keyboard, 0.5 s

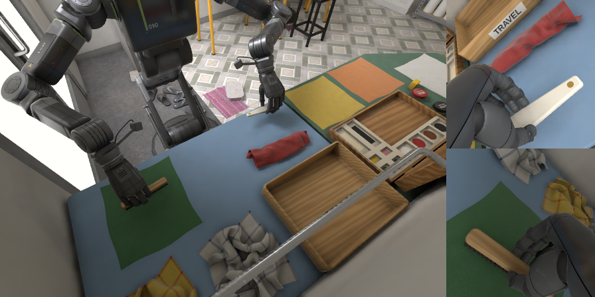R -256 609 265, 0 100 0, 66 0 -75, 17, tips 15 29 125, 21 61 126, 4 61 125, -12 60 122, -27 58 109. L 157 606 620, 0 100 0, -45 0 89, 25, tips 16 -26 125, 21 -65 126, 4 -66 125, -13 -62 121, -28 -62 109. Base. Camera 663, -2 82 57, 100 2 0

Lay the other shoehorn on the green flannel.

R> a8 f4 s7 e5 x15 L> x14
